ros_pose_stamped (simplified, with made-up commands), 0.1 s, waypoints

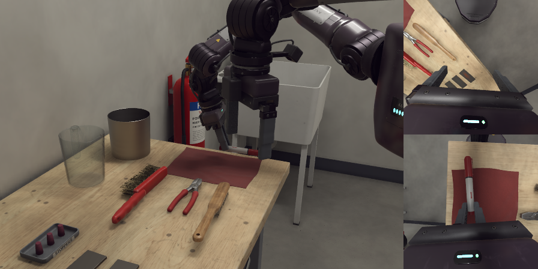R 324 -492 60, -27 20 -94, 60 80 0, 15. L 511 -29 288, 0 0 -100, 0 100 0, 110. Camera 860 586 582, -36 -85 -38, -92 39 1
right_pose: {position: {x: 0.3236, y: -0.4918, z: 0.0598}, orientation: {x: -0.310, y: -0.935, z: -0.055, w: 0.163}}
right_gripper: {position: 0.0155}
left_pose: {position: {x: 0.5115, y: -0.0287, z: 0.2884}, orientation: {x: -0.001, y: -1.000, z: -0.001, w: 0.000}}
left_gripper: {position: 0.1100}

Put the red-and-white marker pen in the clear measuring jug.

right_pose: {position: {x: 0.3937, y: -0.5036, z: 0.1134}, orientation: {x: -0.281, y: -0.957, z: -0.024, w: 0.075}}
right_gripper: {position: 0.0000}
left_pose: {position: {x: 0.5115, y: -0.0282, z: 0.2886}, orientation: {x: 0.000, y: -1.000, z: 0.000, w: 0.000}}
